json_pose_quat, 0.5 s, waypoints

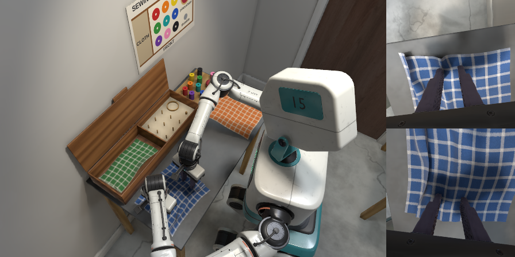R 376 61 13, 0 0 -100, 92 -39 0, 38. L 433 215 13, 0 0 -100, 97 -24 0, 29. Base. Camera 202 528 1107, 19 -55 -81, -94 -34 1
{"right": {"position": [0.376, 0.061, 0.013], "rotation": [0.000, 0.833, 0.553, 0.001], "gripper": 0.038}, "left": {"position": [0.433, 0.215, 0.013], "rotation": [0.001, -0.787, -0.616, -0.002], "gripper": 0.029}, "base": [0.000, 0.000, 0.000]}

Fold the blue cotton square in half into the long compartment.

{"right": {"position": [0.376, 0.061, 0.011], "rotation": [0.001, 0.833, 0.553, -0.003], "gripper": 0.030}, "left": {"position": [0.433, 0.215, 0.011], "gripper": 0.023}}
